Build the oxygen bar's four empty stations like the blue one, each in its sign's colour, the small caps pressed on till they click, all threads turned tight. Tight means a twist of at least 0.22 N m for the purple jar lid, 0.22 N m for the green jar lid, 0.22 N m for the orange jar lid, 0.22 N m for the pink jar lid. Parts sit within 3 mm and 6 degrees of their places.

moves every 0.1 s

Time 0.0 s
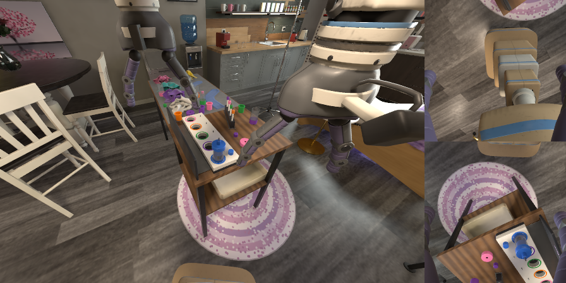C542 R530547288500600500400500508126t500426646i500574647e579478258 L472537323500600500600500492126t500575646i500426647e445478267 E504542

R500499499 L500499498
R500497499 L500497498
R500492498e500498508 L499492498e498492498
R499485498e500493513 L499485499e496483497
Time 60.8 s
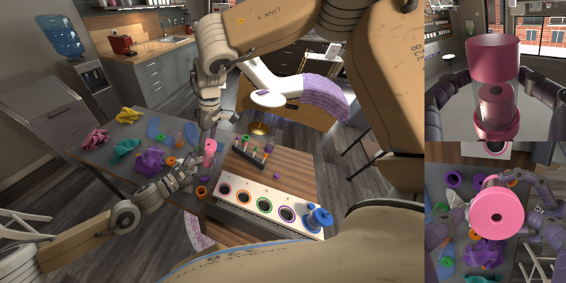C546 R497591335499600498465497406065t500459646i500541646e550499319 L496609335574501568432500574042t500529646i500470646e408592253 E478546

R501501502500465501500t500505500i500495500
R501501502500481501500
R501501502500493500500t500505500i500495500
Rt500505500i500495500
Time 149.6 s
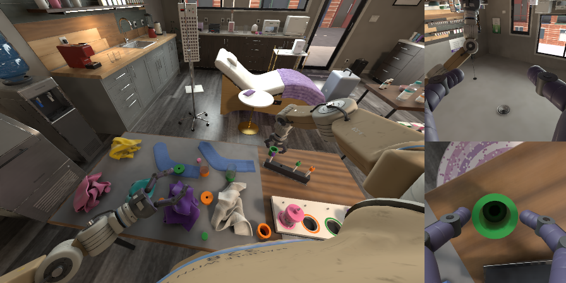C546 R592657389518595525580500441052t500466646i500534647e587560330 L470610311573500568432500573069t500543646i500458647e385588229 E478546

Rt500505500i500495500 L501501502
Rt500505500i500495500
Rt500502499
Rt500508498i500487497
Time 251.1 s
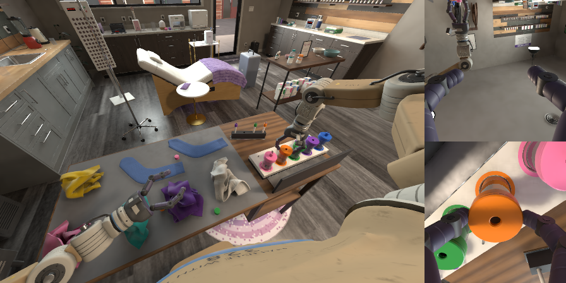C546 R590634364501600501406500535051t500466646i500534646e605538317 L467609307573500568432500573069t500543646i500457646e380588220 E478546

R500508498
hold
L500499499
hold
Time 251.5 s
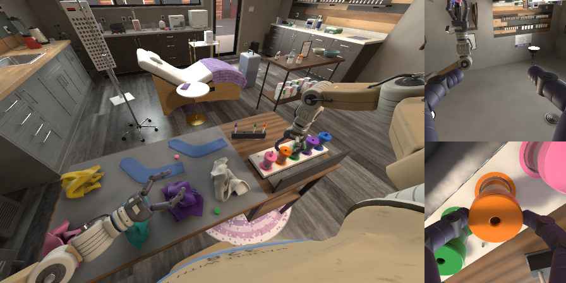C546 R590636364501600502406500535051t500466645i500534646e605540318 L467609308573500568432500573069t500543646i500457646e380588221 E478546

Rt500523494i500465489
Rt500508499i500487498
Rt500499500i500501500
Rt500497500i500503500
Rt500496500i500505500
Rt500493500i500507500
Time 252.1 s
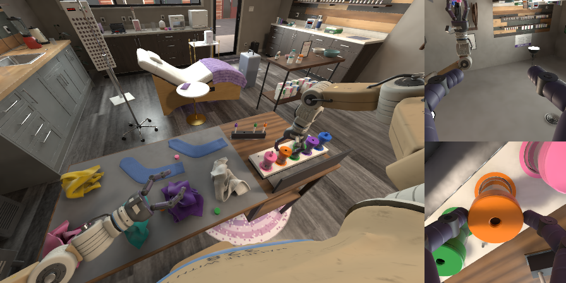C546 R590637364501600501406500535058t500463646i500537646e605540318 L467609308573500568432500573069t500543646i500457646e380588221 E478546

hold
Ri500503500
R499496499t500499500
R499485499
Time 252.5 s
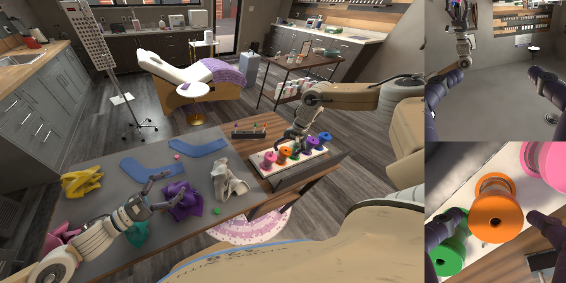C546 R590636364501600501406500535069t500457646i500542646e605540317 L467609307573500568432500573069t500543646i500457646e380588220 E478546

R498472498
R490458491
R480453484t500506500i500494500
R465466473t500512500i500488500
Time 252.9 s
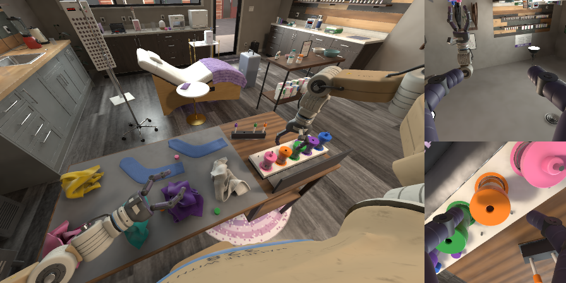C546 R586622361501600502406500535067t500458646i500542646e608534314 L467609307573500568432500573069t500543646i500457646e380588220 E478546

R451486464499500500500t500512500i500488500e495488502
R445506460t500511500i500489500e486491509
R445516460t500507499i500489498
R444521459t500503500i500496500
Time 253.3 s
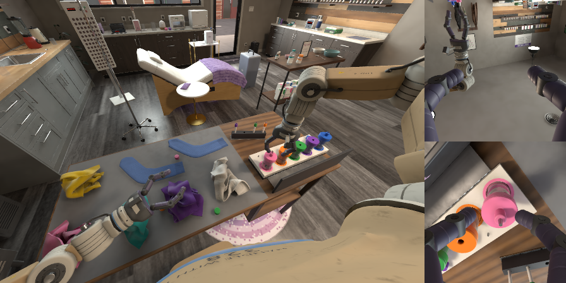C546 R566621347501600502406501535039t500472646i500528646e605531317 L467608308573500568432500573069t500543646i500457646e380588221 E478546

R444522459t500508498i500488497
R445523458t500516495i500478493
R446522459t500499501i500502501
R446521460e448514520
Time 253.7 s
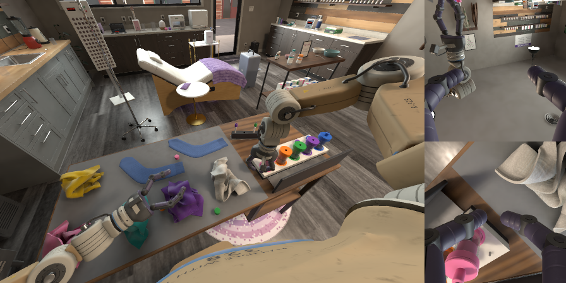C546 R544631331501600502406501535013t500483643i500513642e589536326 L468608308573500568432500573069t500543646i500457646e380588221 E478546

R445522460499500501500e440515517
R447521461e438517511
R447521461499500501500 Le499498503
R449521461
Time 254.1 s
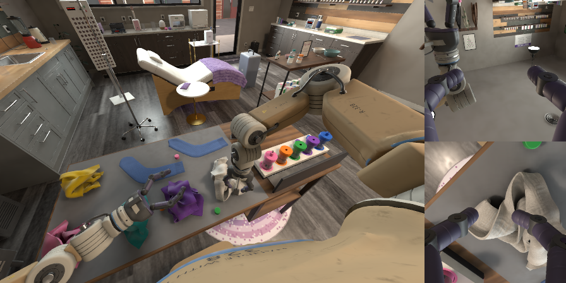C546 R524639317501600501406501535036t500473646i500526646e562542331 L468608307573500568432500573069t500543646i500457646e380587221 E478546

R454518466
R464514472
R476508482
R489504490
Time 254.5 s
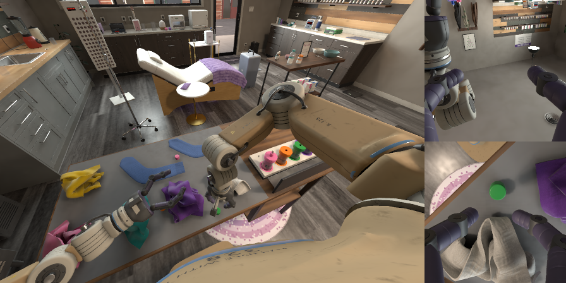C546 R506647303501600500406501535036t500473646i500526647e544551327 L468609308573500568432500573069t500543646i500457646e381588221 E478546

hold
hold
hold
R501499500
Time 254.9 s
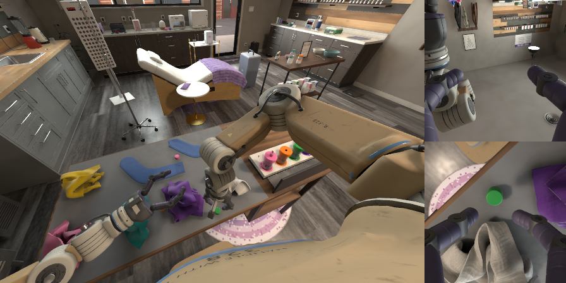C546 R505648303500600500406500535036t500473646i500526647e543551327 L468609308573500568432500573069t500543646i500457646e380588221 E478546

hold
R501504499
R502513499
R502523500
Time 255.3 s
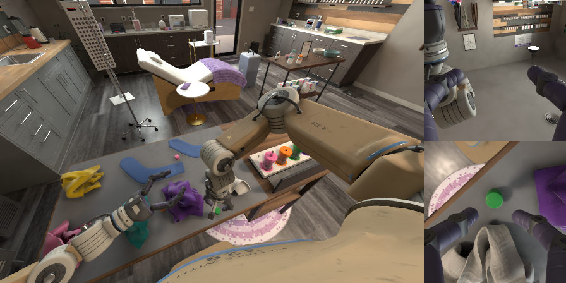C546 R505652303500600500406500535036t500473646i500526647e543553327 L468609308573500568432500573069t500543646i500457646e380588221 E478546

R502529500
R502529500
R501524500
R501516499t500505500i500495500
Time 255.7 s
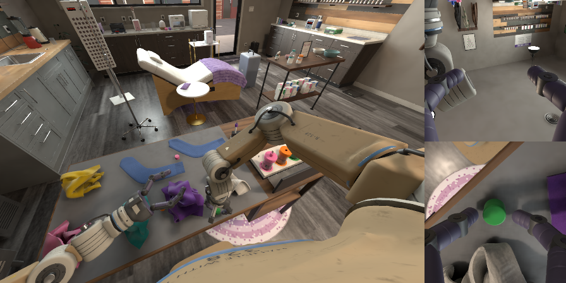C546 R505663303501600500406500535036t500473646i500526647e543562324 L468609308573500568432500573069t500543646i500457646e380588221 E478546

R501506499
Rt500505500i500495500
Rt500505500i500495500
Rt500505500i500495500
Rt500505500i500495500
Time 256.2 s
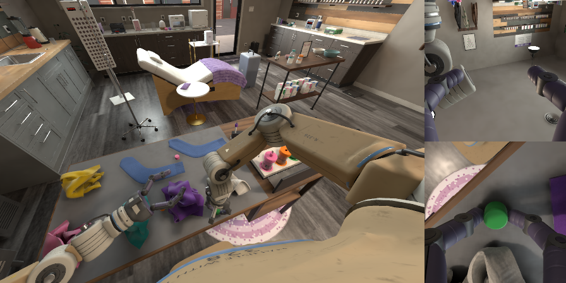C546 R505664303500600500406500535024t500480646i500521647e543563324 L468609308573500568432500573069t500543646i500457646e380588221 E478546

Rt500503498i500495498
Rt500509496i500486495
Rt500514494i500478491
Rt500515494i500478491
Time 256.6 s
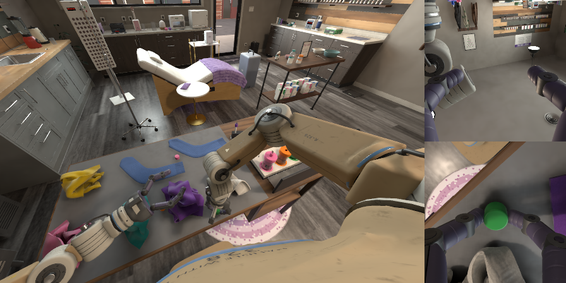C546 R505664303500600500406500535020t500482645i500518646e543563324 L468609308573500568432500573069t500543646i500457646e380588221 E478546

Rt500515494
Ri500479491
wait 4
R502500500
hold
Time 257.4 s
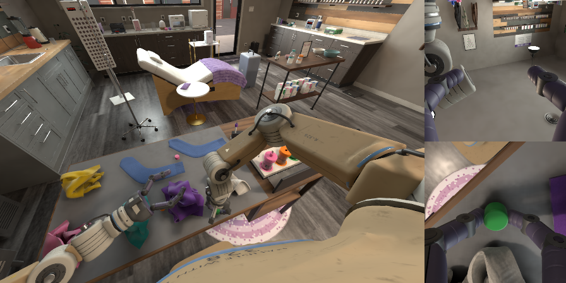C546 R505664303500600500406500535019t500483645i500518646e543563324 L468609308573500568432500573069t500543646i500457646e380588221 E478546

hold
hold
R504488501
R509477504499500500500e509481508
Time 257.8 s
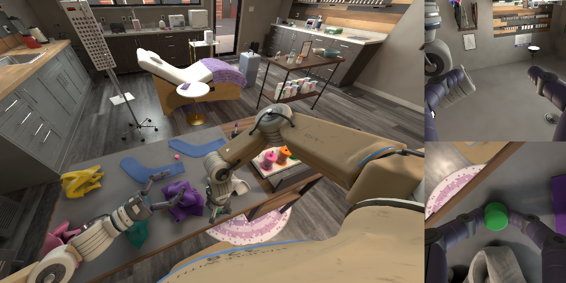C546 R506663303500600500406500535019t500483645i500518646e544562325 L468609308573500568432500573069t500543646i500457646e380588221 E478546

R521469513499499500500e523473513
R533466523500498500500e537470514
R543467530500498500500e550469512
R548469533500497500500e557470507
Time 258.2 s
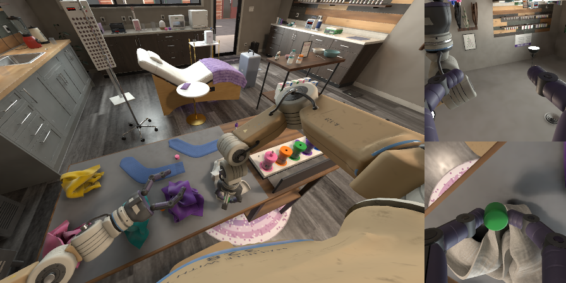C546 R517650312500600500406500533019t500483645i500518646e558550330 L468609308573500568432500573069t500543646i500457646e380588221 E478546

R550472533499497500500e560472501
R550473534499497500500e559474495
R549474534500497500500e554478489
R550473534500497500500e550478485
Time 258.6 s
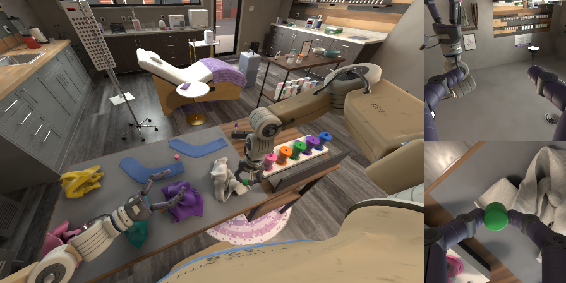C546 R537638326499600499404499529019t500483645i500518646e583539328 L468608307573500568432500573069t500543646i500457646e380587221 E478546

R550473534500497500500e545482482
R549472535500497500500
R549474533500497499500
R548473533500497499500
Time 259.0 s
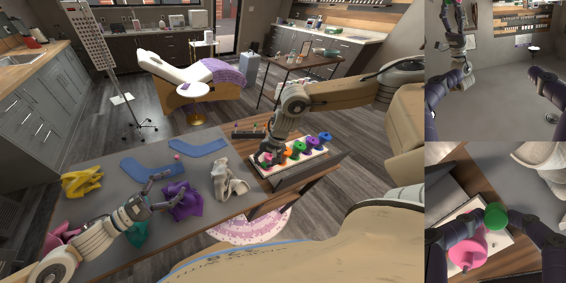C546 R555630339498600499403498526019t500483645i500518646e601533320 L467609307573500568432500573069t500543646i500457646e380588221 E478546

R549473534500497499500
R549474534500497499500
R548479533501497499500
R542487529501497499500e497493501
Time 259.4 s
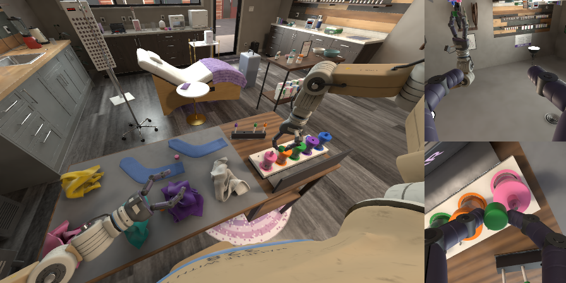C546 R576619354498600498402498522019t500483645i500518646e608531315 L467609308573500568432500573069t500543646i500457646e380588221 E478546

R531498521
R518506513
R507507505501499499500
hold
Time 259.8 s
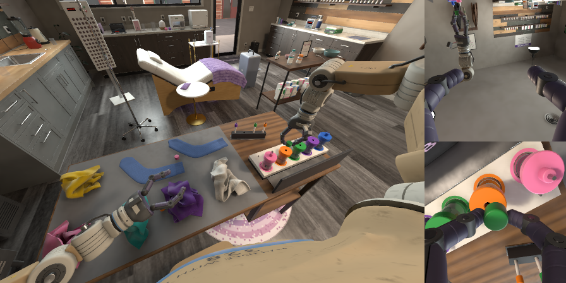C546 R588620362498600498402498519019t500483645i500518646e606530315 L467609307573500568432500573069t500543646i500457646e380588221 E478546

hold
hold
hold
hold
R498498498
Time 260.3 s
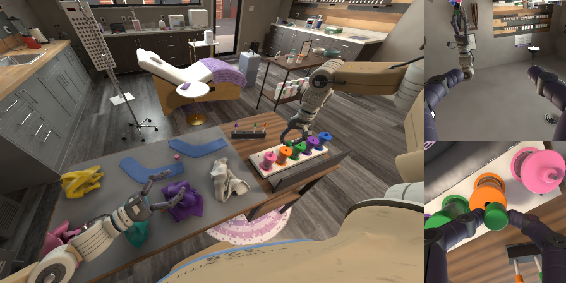C546 R588620362498600499402499519019t500483645i500518646e606530315 L467609307573500568432500573069t500543646i500457646e380588221 E478546

hold
R498498498
hold
hold
hold
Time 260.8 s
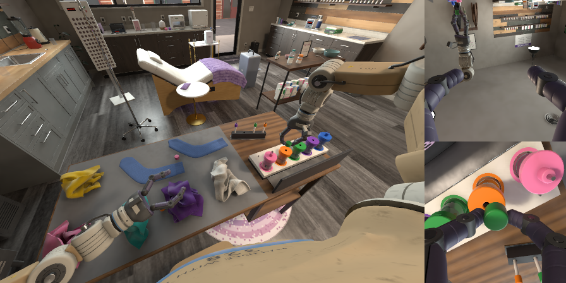C546 R587620362498600499402499519019t500483645i500518646e606530316 L467609307573500568432500573069t500543646i500457646e380588221 E478546

B502497500
B508487501
B517474501
B525462502
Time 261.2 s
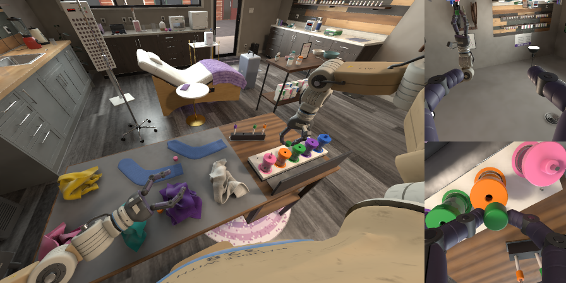C546 R587619363499600500402499519019t500483645i500518646e607531318 L468609308573499568432500573069t500543646i500457646e381588223 E478546

R504502503499500500500 B529455502
R502500501 B531452502
B528457502
B523464501
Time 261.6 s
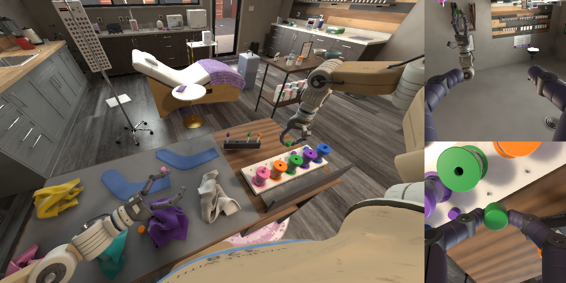C546 R587620362499600498402499519019t500483645i500518646e605530315 L467609307573500568432500573069t500543646i500457646e379588220 E478546

B515477501
hold
hold
hold
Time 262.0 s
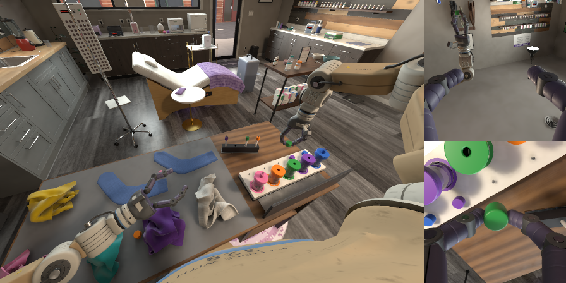C546 R590619365499600499402499519019t500483645i500518646e608532321 L470609311573499568432500573069t500543646i500457646e384589228 E478546

hold
Rt500514495i500478490
hold
hold
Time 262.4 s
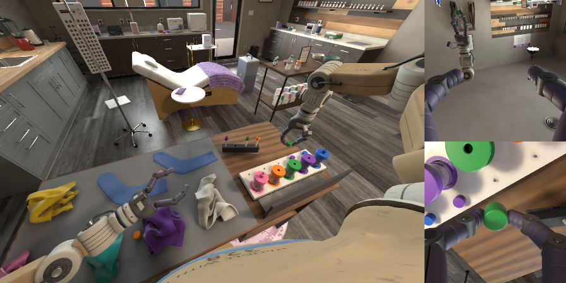C546 R590620365499600499402499519019t500482646i500517646e608532322 L471609311573500568432500573069t500543646i500457646e385589228 E478546

hold
R502511504 L501501502
R502521504
R501532504
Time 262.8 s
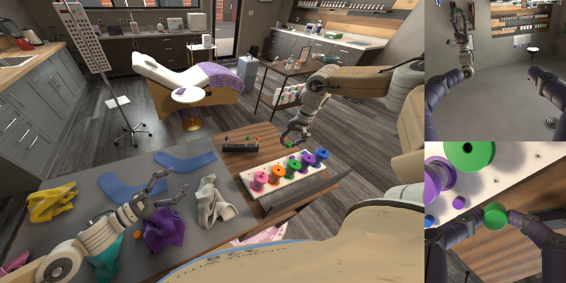C546 R591623366499600499402499519019t500482646i500517646e607534322 L471609311573500568432500573069t500543646i500457646e385589228 E478546

R500540504499500500500e497519504
R501545504e496524504
R501543504499500500500e495523503
R501534504
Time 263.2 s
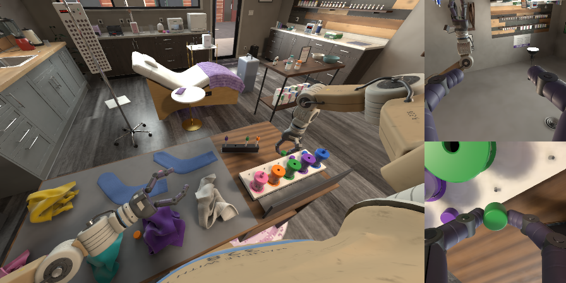C546 R591640366499600498402500518019t500482646i500517646e604544325 L471609311573500568432500573069t500543646i500457646e385589228 E478546

R501523504
R501513503
hold
hold
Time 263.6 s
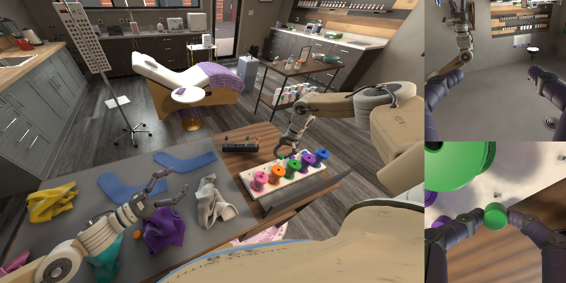C546 R590645366499600498402500518019t500482646i500517646e602547326 L471608311573500568432500573069t500543646i500457646e385589228 E478546

hold
R500509499499500501500
R500516495
R500519496
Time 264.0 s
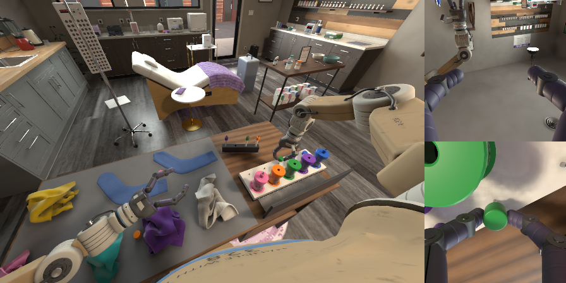C546 R590649364499600497402499518019t500482646i500517646e602549325 L471609311573500568432500573069t500543646i500457646e385589228 E478546

R500518500
R500517502
R501515503
R501510503
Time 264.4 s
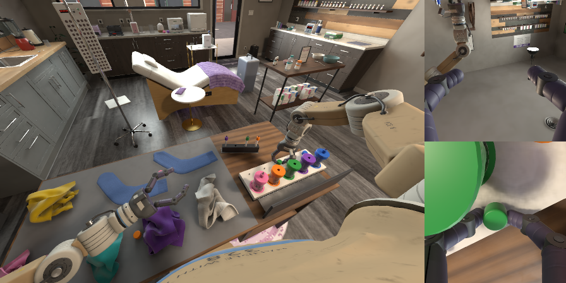C546 R590654364498600497402499518019t500482646i500517646e601552326 L471609311573500568432500573069t500543646i500457646e385589228 E478546

R501506503
hold
hold
Rt500508497i500489496
Rt500501500i500499500
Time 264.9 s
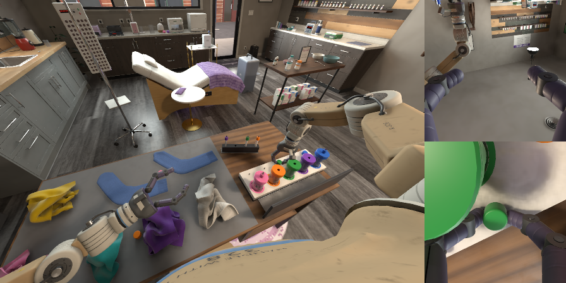C546 R590655364498600497402499518019t500482646i500517646e601553326 L471609311573500568432500573069t500543646i500457646e385589228 E478546

Rt500498500i500502500
Rt500496500i500504500
hold
hold
Rt500498500
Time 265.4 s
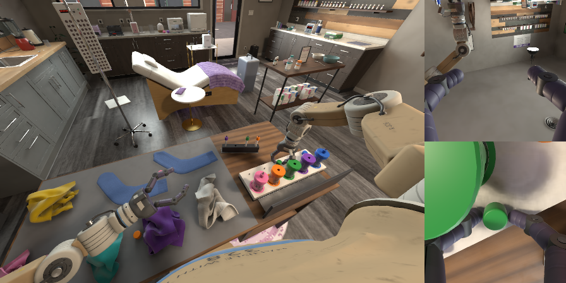C546 R590655364498600497402499518028t500478646i500522646e601553326 L471608311573500568432500573069t500543646i500457646e385589228 E478546

Ri500501500
R501499503
R501493503t500499500
R501490503
R501489503499500499500i500501500
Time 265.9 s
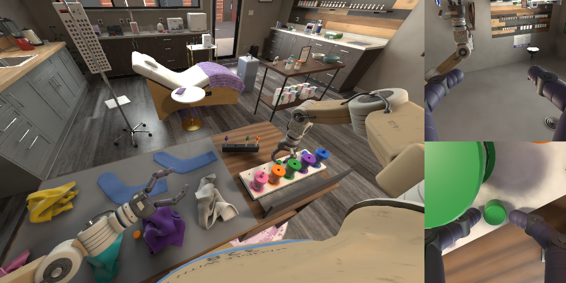C546 R590651364498600497402499518030t500476646i500523646e602551325 L471608311573500568432500573069t500543646i500457646e385589228 E478546

R501492503t500504500i500496500
R501498503
Rt500504500
Rt500504500i500496500
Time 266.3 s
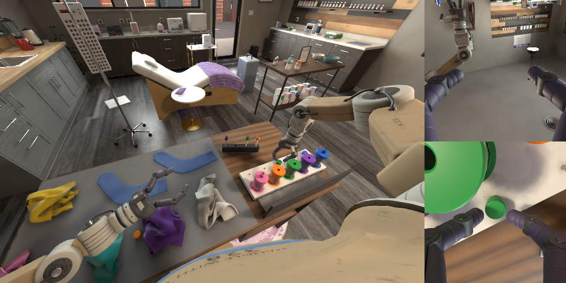C546 R590649364499600497402500518023t500480646i500519646e602549325 L471609311573500568432500573069t500543646i500457646e385589228 E478546

Rt500504500
Rt500504500i500496500
Rt500504500
Rt500504500i500496500
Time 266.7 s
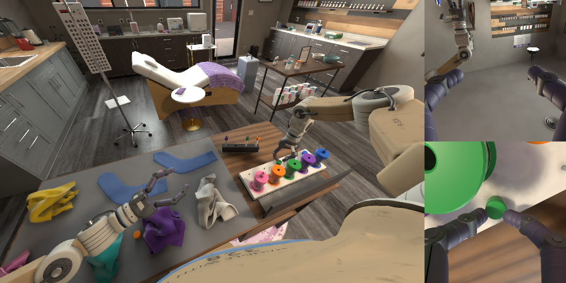C546 R590649364499600497402500518015t500485646i500516646e602549325 L471608311573500568432500573069t500543646i500457646e385589228 E478546

Rt500504500
Rt500504500i500496500
Rt500504500
Rt500504500i500496500
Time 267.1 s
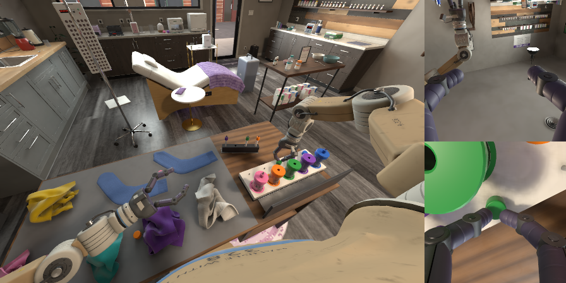C546 R590649364499600497402500518006t500490646i500512646e602549325 L471609311573500568432500573069t500543646i500457646e385589228 E478546

Rt500504500
Rt500504500i500496500
Rt500503500i500496500
Rt500502500
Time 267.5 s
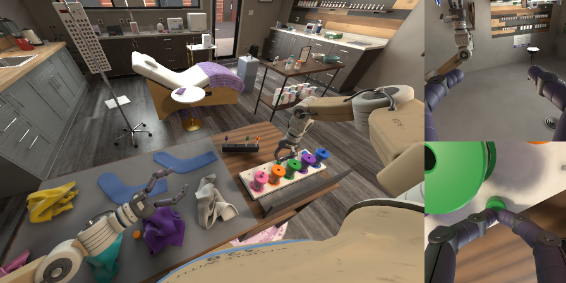C546 R590649364499600497402500518000t500494646i500509646e602549325 L471609311573500568432500573069t500543646i500457646e385589228 E478546

R501505503i500496500
R501509503t500504498i500495498
R501511503
R501512502t500507497i500492496
